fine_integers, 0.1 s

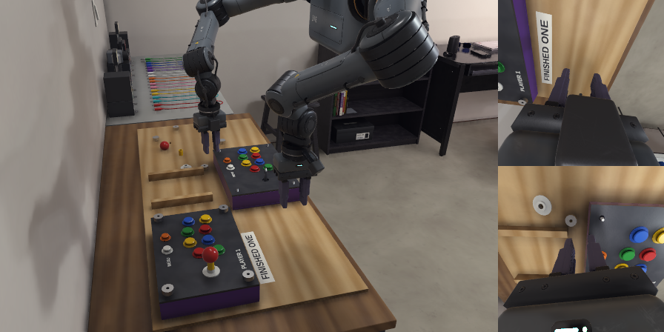R 397 -140 98, 0 0 -100, -98 -22 0, 25. L 267 298 142, 0 0 -100, -100 0 0, 40. Base. Camera 597 1168 720, -22 -86 -46, -97 25 0
39688,-14024,9752,-24492,19675,14,2465,26744,29801,14229,-22226,22167,22,3997,0,0,0

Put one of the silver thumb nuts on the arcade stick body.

41695,-15874,7752,-22301,22126,14,3265,26732,29813,14273,-22224,22165,26,3997,-6,14,1
